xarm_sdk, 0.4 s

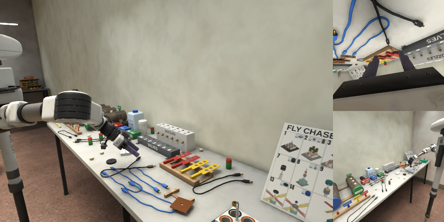R 687 177 95, 70 7 -71, -9 100 0, 56. Base. Camera 784 -798 504, 6 97 -22, 100 -7 -4
arm.set_servo_cartesian([686.7, 177.1, 94.6, 179.6, 44.9, -174.9])
arm.set_gripper_position(432)
base.move(0.0, 0.0, 0.0)

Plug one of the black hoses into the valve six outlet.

arm.set_servo_cartesian([685.7, 177.2, 80.6, 179.6, 44.9, -174.9])
arm.set_gripper_position(265)
base.move(0.0, -0.1, 0.0)
